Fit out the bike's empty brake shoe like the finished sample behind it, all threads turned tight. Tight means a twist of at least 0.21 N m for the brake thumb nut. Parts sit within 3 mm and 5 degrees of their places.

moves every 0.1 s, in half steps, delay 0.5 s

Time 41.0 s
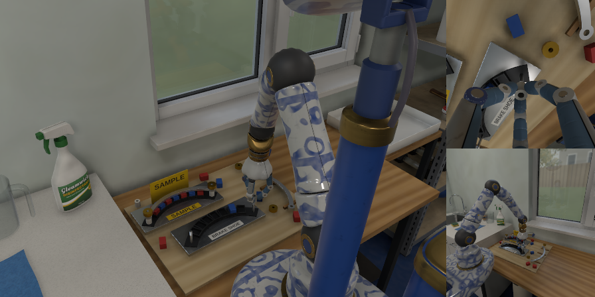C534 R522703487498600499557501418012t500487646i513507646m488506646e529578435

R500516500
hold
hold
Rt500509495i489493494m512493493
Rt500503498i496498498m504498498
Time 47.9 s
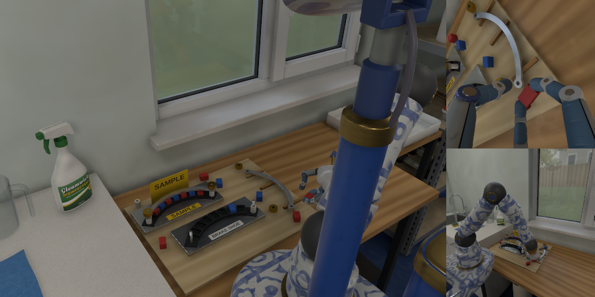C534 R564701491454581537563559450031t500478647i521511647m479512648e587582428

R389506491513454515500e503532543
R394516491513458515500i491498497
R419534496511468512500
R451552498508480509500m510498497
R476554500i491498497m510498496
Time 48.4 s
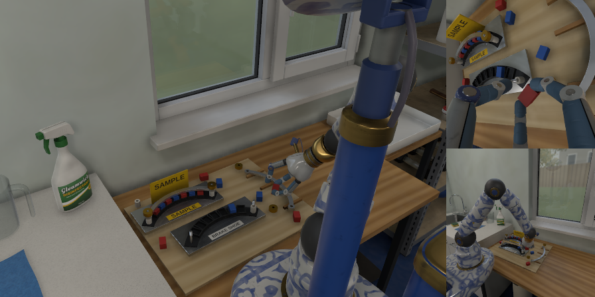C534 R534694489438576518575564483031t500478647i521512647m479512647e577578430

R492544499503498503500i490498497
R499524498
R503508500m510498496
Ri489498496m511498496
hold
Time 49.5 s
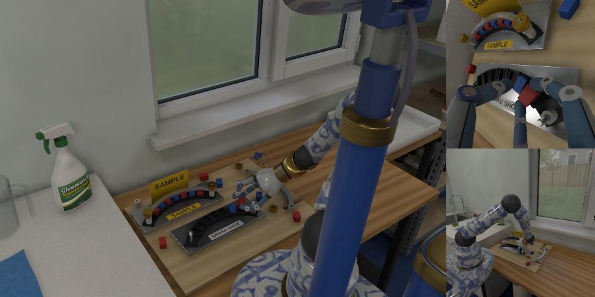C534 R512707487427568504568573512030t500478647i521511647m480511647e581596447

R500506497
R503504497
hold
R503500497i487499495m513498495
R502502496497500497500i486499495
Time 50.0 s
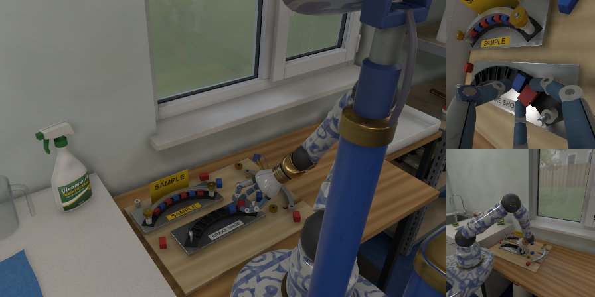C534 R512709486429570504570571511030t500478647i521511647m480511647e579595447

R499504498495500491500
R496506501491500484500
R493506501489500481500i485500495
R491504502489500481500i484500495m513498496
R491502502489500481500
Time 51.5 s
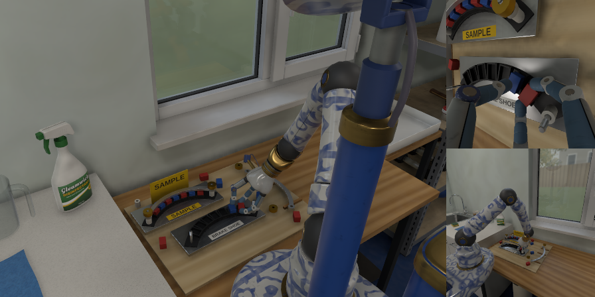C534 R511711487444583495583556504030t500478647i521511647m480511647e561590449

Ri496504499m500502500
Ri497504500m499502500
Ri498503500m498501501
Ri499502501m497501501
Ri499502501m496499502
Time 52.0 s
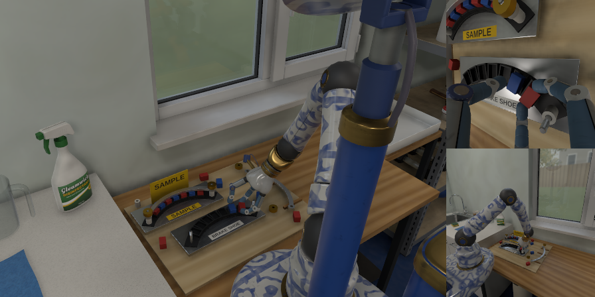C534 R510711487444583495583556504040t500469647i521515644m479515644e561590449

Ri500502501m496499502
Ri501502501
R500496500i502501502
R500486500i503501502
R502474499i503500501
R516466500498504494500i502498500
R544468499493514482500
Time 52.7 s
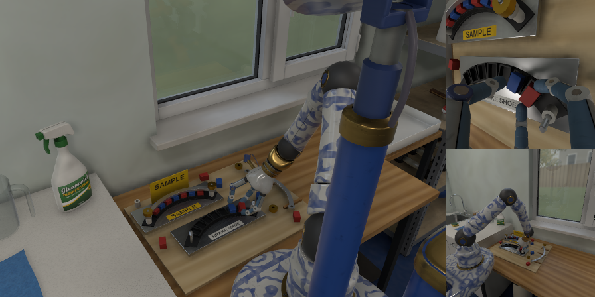C534 R511711487444583495583556504044t500469647i522517645m474516646e561590449

R571476499488524471500t500501500i500498500m501499500
R594488498487534461500
R608496499488540455500i498498499m502499499
R613500499489542454500t500506498i492495497m507496497
R608500499493540456500t500501500i498499500m501499500
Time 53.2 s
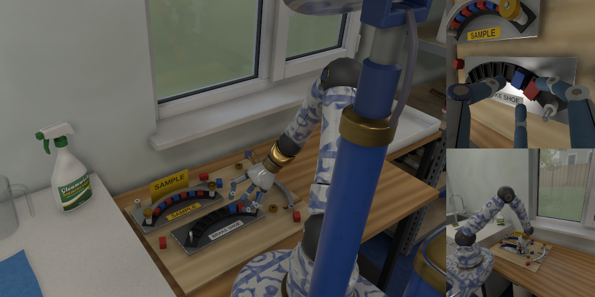C534 R512706487446584495584555502047t500469647i526517647m473516647e560586446

R598500500496536459500t500506498i493496498m506496498
R578506498498530467500t500499501i503502501m498501502
R548518501500520479500
R524522500499510487500
hold
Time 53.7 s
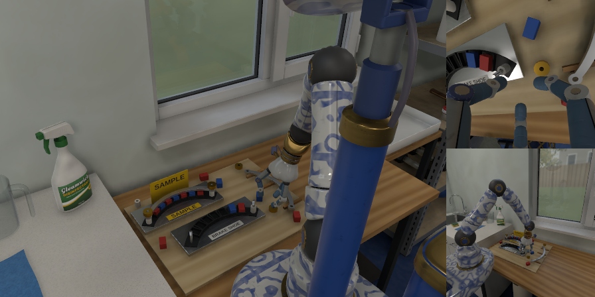C534 R538703486476597498593523470041t500471646i524514646m476514645e549578438

hold
R502500499
hold
hold
R500510494
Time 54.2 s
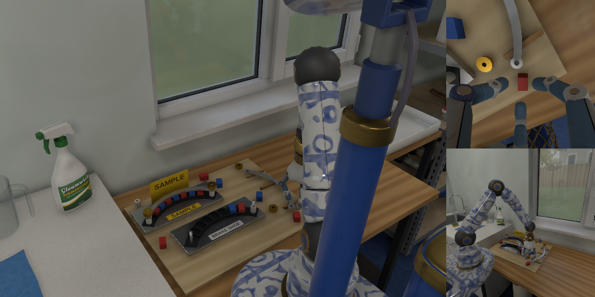C534 R556706486499600500586501449040t500472646i524514646m476514647e542579439

R499522487
R500536484
R500542484
R501538489503500500500
R502528496
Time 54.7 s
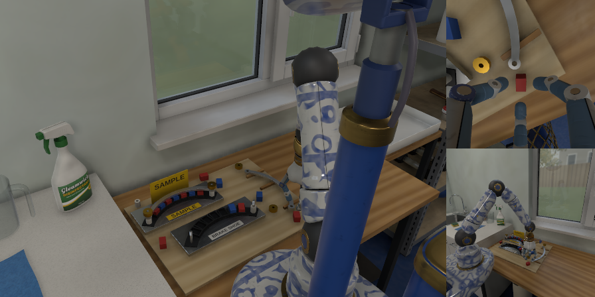C534 R557707486500600500586500449041t500472647i524514646m476514647e542579439

R502516499500500500500
hold
hold
Rt500503500i498499500m503498500
Rt500505500i496498500m505497500
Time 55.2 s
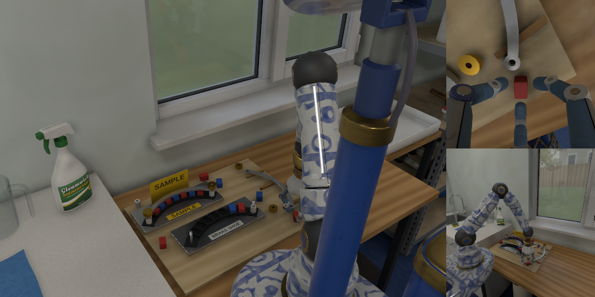C534 R557716483500600500586500449041t500472647i524514646m476514647e543582443

Rt500505500
Rt500505500i496498500m505497500
Rt500505500i497498500m505497500
Rt500505500i497498500m505497500
Rt500505500i496498500m501500499
Rt500505500i496498500
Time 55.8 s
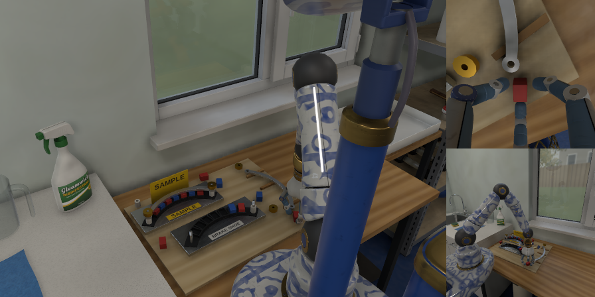C534 R557717483500600500586500449036t500475647i523513646m478513647e543584445

Rt500501500i499499500m503498499
Rt500504498i496496498m508495498
Rt500507496i491494495m511493495
Rt500509495i489493494m512493494
Rm510494495
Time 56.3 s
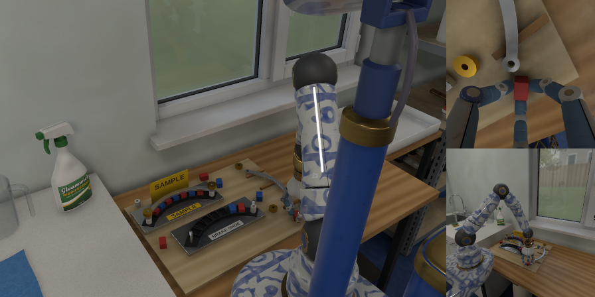C534 R557717483500600500586500449023t500482647i518511646m483510647e543584445

Rm509495496
Ri491493495
hold
hold
R500484500
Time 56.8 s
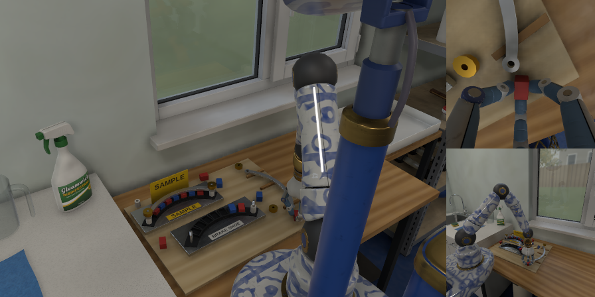C534 R557717483500600500586500449019t500483646i517510646m486508646e543584445

R496468498500498500500
R472462492500488503500
R444464485497474505500e491474468
R415474478497462505500e484480472
R398486474495456507500
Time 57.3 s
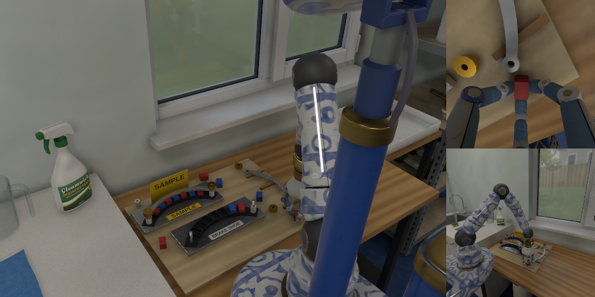C534 R557717483500600500586500449019t500483646i517510646m486509646e543584445

R390492474497454508500
R390492474496452511500i491492495m508494495
R389490472498452513500
R389490472499452511500
R389492472499452511500
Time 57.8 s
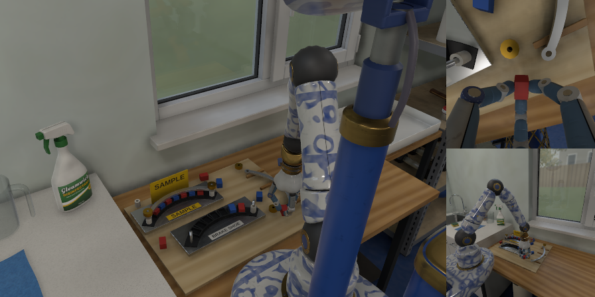C534 R543709479497600498595502468019t500483646i517510646m486509646e540578437

R390492474499454514500
R390492474500454516500
R391492475502454514500
R398494474502458511500
R414498480502464511500
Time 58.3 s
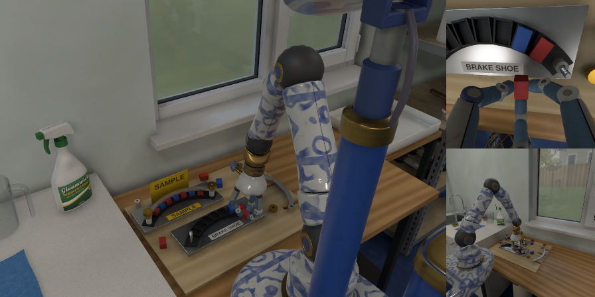C534 R512707472490599493599510513019t500483646i517509646m487508646e532576434

R446510486501476510500
R476522494500490506500m507495497
R493516501
R500506500
R502500499
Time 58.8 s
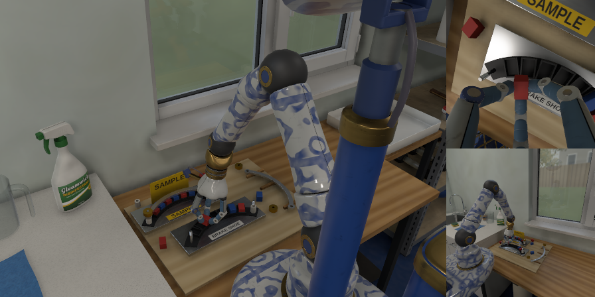C534 R483705465484598488583520551019t500483646i517509646m487508646e525578434

hold
hold
R505504496503498500500
R508510493504498499500t501509496i490492494m506494496
R505510496
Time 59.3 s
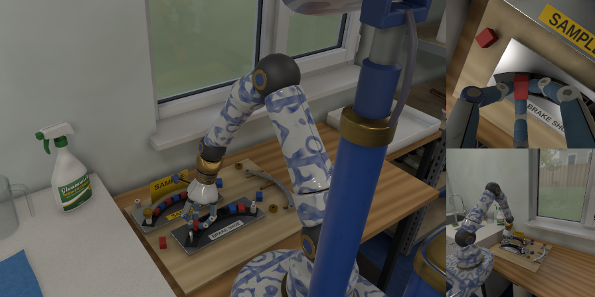C534 R477709464481597487578523558019t500483646i517509646m487508646e522581436

R502508499
R503506500t501508497i491492495
R506502500e509502508
R504500502t501509496m506495497
R504500502502500499500
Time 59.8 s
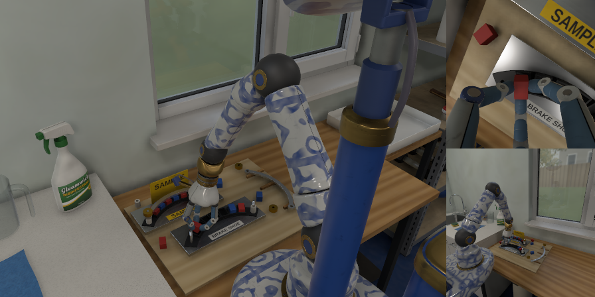C534 R478710463482598489578521559019t500483646i517509646m486508646e522581436

R502504499505500493500
R499506498508500488500
R496506498511500482500
R493504495513500481500
R495504494513500481500
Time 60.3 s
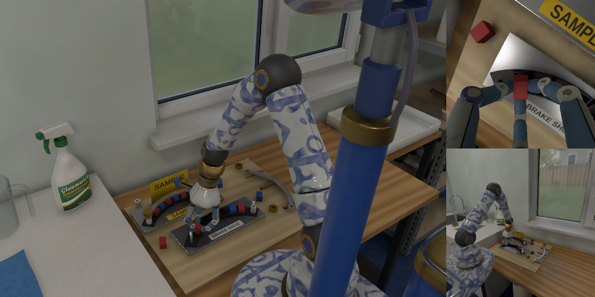C534 R479711463482598489578521559019t500482647i517508646m486507646e523582438

R496502495511500485500
R497500497508500491500
hold
hold
hold
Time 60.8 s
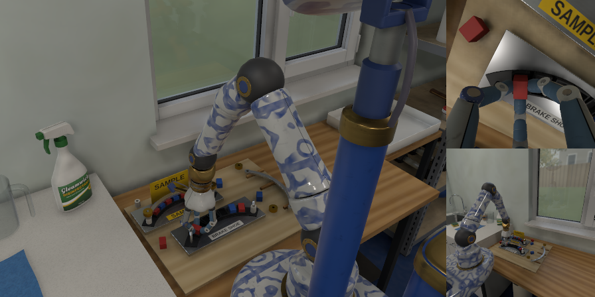C534 R478712462495600497580506560019t500482647i517508646m486507646e513582431

Rt500505498i496496498m503498499
Rt500499500i499500500m501500500
Ri501500500m499500500
Rt500499500i501501500m498501500
Rt500498500i502501500
Rt500497500m497501500
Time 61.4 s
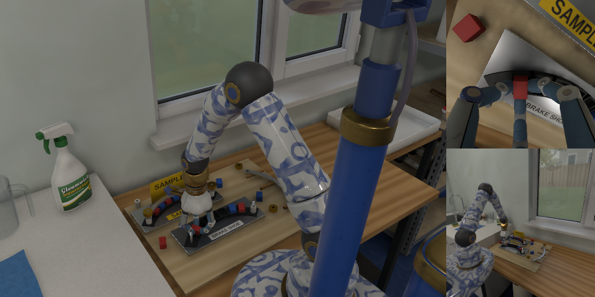C534 R478713462501600502580498560019t500482647i517508646m486507646e507582426

Rt500496500i503501500m497502500
Rm496502500
Ri501501500m496503500
hold
Ri499501500
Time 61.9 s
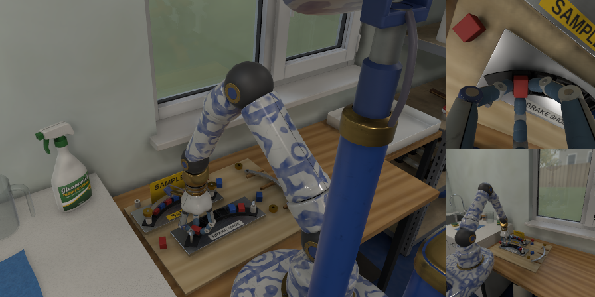C534 R478713462501600502580498560024t500480647i519510646m485508646e507582426

hold
Ri500501500
hold
hold
R500496500
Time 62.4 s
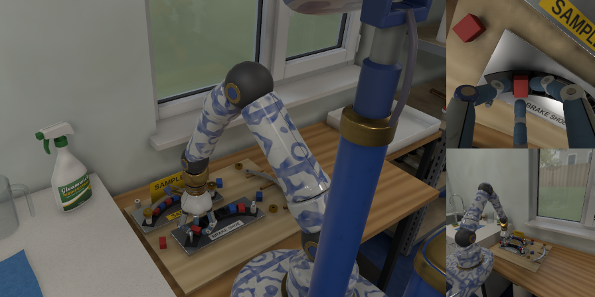C534 R478713462501600502580498560032t500476647i521511646m479511646e507582426

R500490500
R500478500
R497466500498500501500t500499499i501501500m499501500
R480450499496510511500
R458444494493522522500t500497500i502501500m498502500
R429462488486536536500t500496500i503502500m497502500
R407486485481546548500
R406502486478546548500t500496500i503502500m496502500
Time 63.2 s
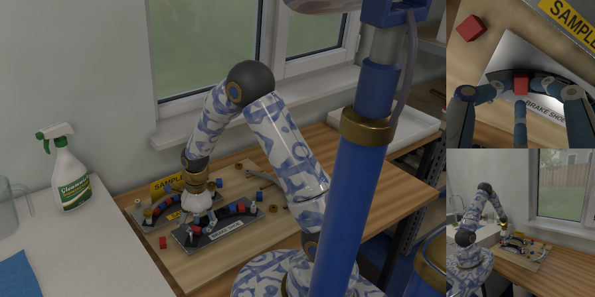C534 R478710462501600502580498560033t500476647i521512646m479512646e508580425

R420510487477540541500
R448520492484526527500i502501500m498501500
R476528497492512515500
R492520499
hold
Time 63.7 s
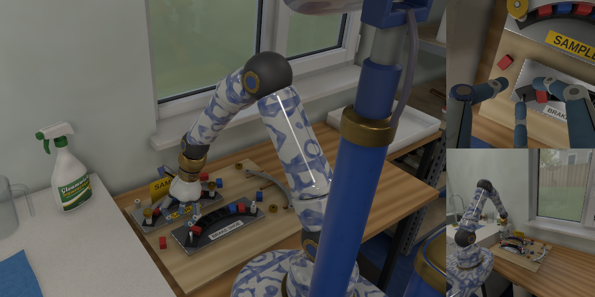C534 R463700460475597496589525538040t500472646i524514646m476514646e517577426

hold
hold
R500512494
R501526489498500501500
R501538483
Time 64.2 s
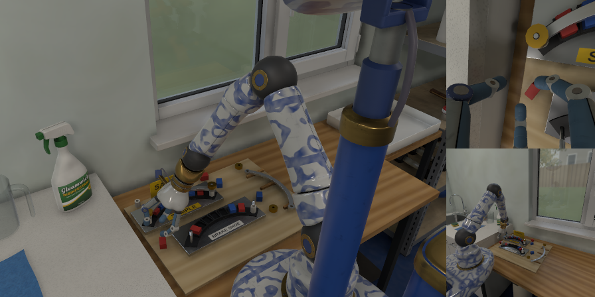C534 R450705458454589492587546516046t500469646i527515646m473515646e521584439

R502544485
R502538490
R502528499
R501514502
hold
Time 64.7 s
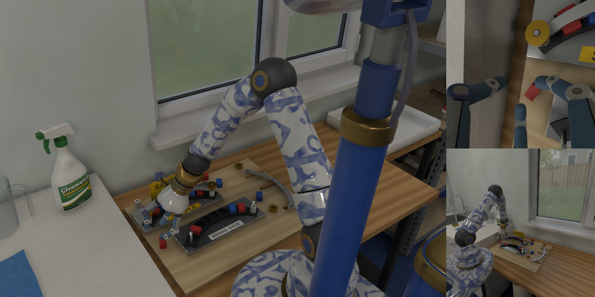C534 R450708456454588492587547515046t500469646i527515646m473515646e522586441

hold
R500500500t500502500i498499500m502499500
Rt500505500i496498500m504498500
Rm504498500
Rt500505500i496498500m504498500
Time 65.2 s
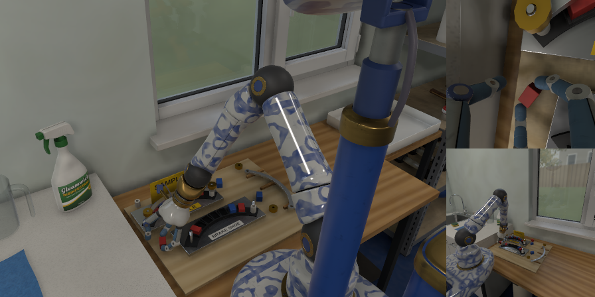C534 R451716455454588492587547515046t500469646i527515646m473515646e522592447

Rt500505500i496498500m504498500
Rt500501500i499499500m501499500
Rt500502499i495497498m505497498
Rt500503498i494497497m507496497
Rt500505498i493496497m508496497
Ri493497498
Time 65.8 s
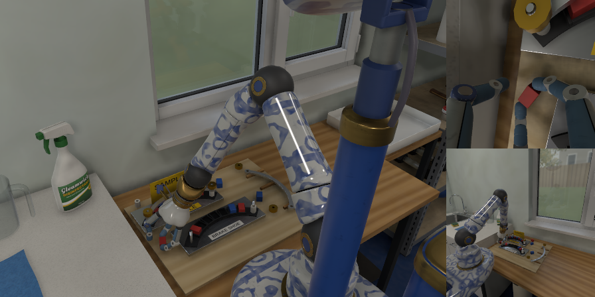C534 R451717455454588492587547515037t500474646i523513646m477513647e522592447

Rt500502500
hold
hold
hold
hold
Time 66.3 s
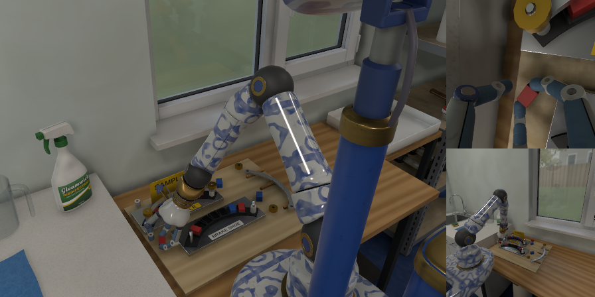C534 R451717455454588492587547515029t500479645i521511646m479510646e522592447

hold
R500484500
R503464500
R515446505500494503500
R531436518501484504500
R560452538499468508500
R584476554501454513500e586512534
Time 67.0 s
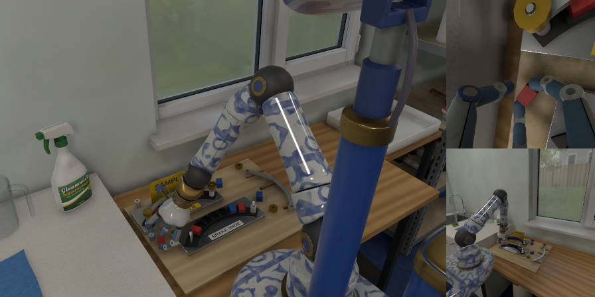C534 R451716455454588492587547515027t500481645i521510646m479510646e522592447

R598492563500450518500
R599498562500450518500
R588502556501454520500
R576506548500462518500
R550518530501476513500
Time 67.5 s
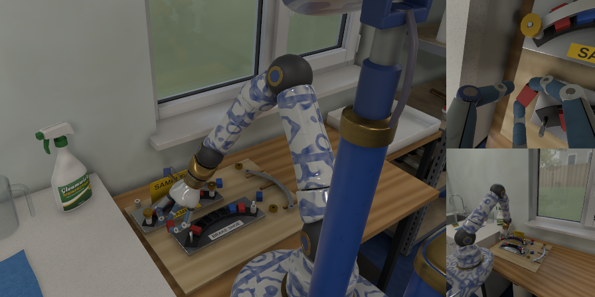C534 R460703460452586484581551530027t500481645i521510646m479510646e530584443

R522526513500488506500
R504518505
hold
hold
R499500498
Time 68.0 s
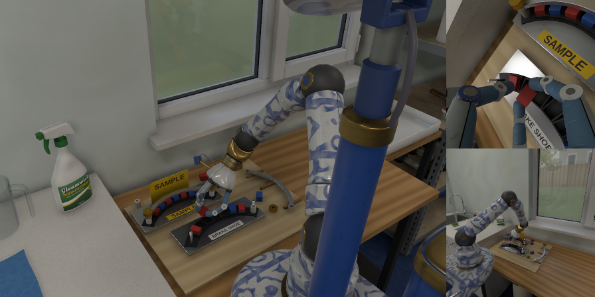C534 R483704474448578464553562558027t500481645i521510646m479510646e551594454

hold
hold
hold
R502508499505500496500
R502514496508498493500
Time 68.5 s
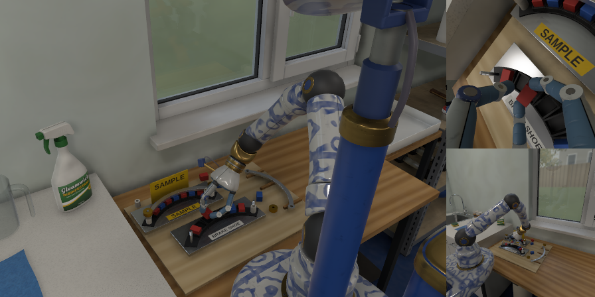C534 R485707475448577462550563559027t500481645i521510646m479510646e553598456

R502512496
R502508499
R503506500
R504502502
R506500500
R504500499502500499500
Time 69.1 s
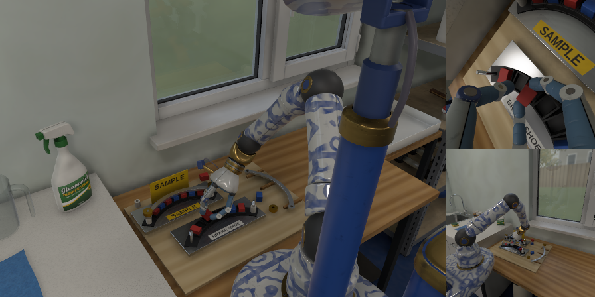C534 R485709474450579464551560562027t500481645i521510646m479510646e552597456

R499502498502500493500
R496504498502500485500
R493506498504500480500
R492504497507500478500
R492504497506500479500
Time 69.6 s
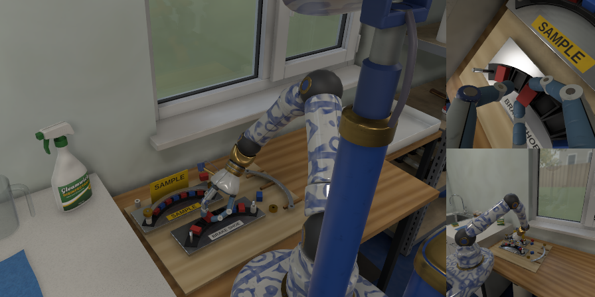C534 R486710474451579464551559562027t500481645i521510646m479510646e552598457

R493502498504500480500
hold
R497500500
hold
hold
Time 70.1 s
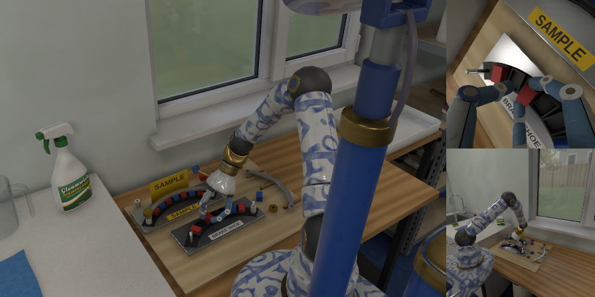C534 R485711474462587467559550564027t500481645i522509646m480509646e543595454

Rm506499498
Rt500497501i496501499m503501499
Rt500491501i502504500m497504500
Rt500488502i505506501m494506501
Ri506505500m494505500
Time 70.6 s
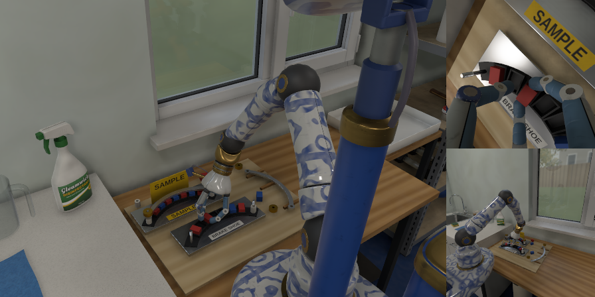C534 R484712474470590469563543565027t500481645i521509646m480509646e537593452

hold
Rt500498500i502501500m498501500
hold
hold
hold
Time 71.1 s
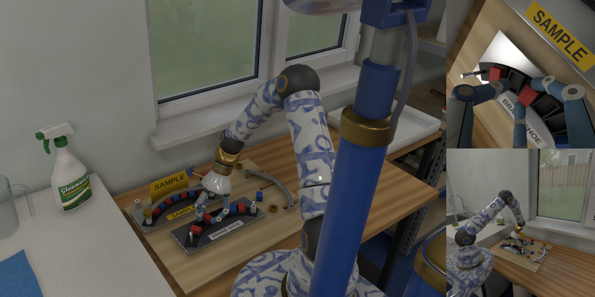C534 R484712474470590469563543565038t500473646i523513646m477513646e537593452

R500494500
R500490500
R502478499
R503464503500502500500
R504450523500508500500
R508444549500518503500
R516462579500528506500e528504508
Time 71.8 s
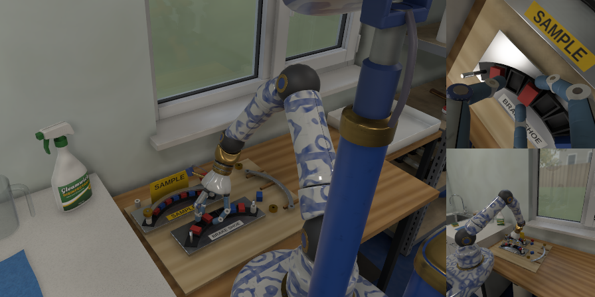C534 R484712474469590469563543565047t500468647i527516647m472516646e537593452

R521486604498538507500
R523500615497542508500
R522502616498542510500t500501500i499500500
R523500615496542511500m501500500
R522502614495540512500
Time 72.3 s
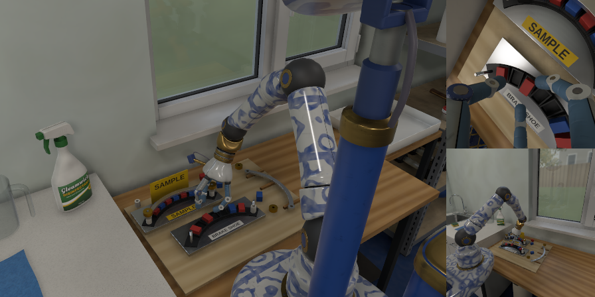C534 R485701479467590471567544560047t500468647i527516647m472516646e539588448

R520508605495536512500
R516514589495532512500
R512524556498522510500
R505532524
R501522507501504502500
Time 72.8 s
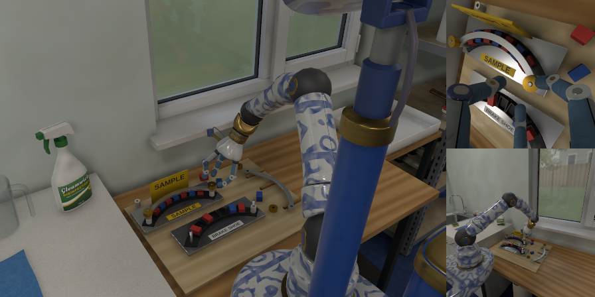C534 R491699509452586484580551531047t500469647i527516647m473516646e545598457

hold
hold
hold
R496512493
R495524488
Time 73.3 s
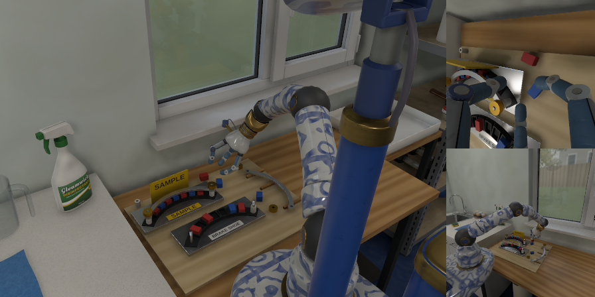C534 R494704528442581492580559511046t500469647i527516647m473516646e548612464

R494536484
R495544485500502500500
R498540491
R499528498
R500514500
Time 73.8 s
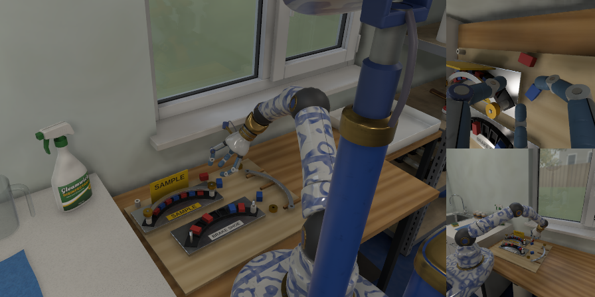C534 R494706528442581493580559510046t500469647i527516647m473516646e548613464

R500504500
hold
Rt500503500i498498500m502499500
Rt500505500i496497500m504498500
Rt500505500
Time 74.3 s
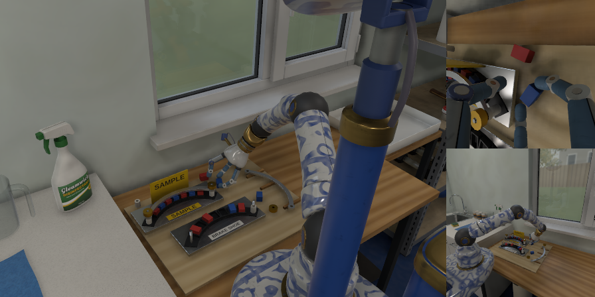C534 R493716525442581494580559509046t500469647i526516647m473516646e548617466

Rt500505500i496498500m504498500
Rt500504500i496498500m504498500
Rm504498500
Rt500501499i497499499m502499499
Rt500504498i493497497m506496497
hold
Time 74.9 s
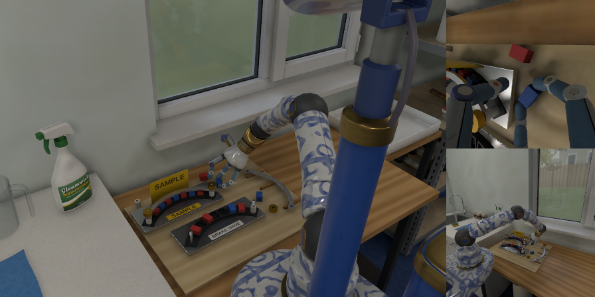C534 R493716525442581494580559509038t500474647i523513647m476514646e548617466

Rt500504499i493496497m507497497
Rm507498498
hold
hold
R500482500
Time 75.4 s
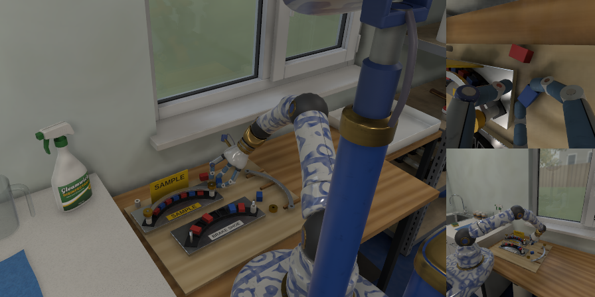C534 R493716525442581494580559509030t500480645i521511646m478511646e548617466

R500460497
R499432490500494500500
R495414476500488500500e507446478
R487416445498474501500i493499498e505440472
R482434415498460501500e501444470
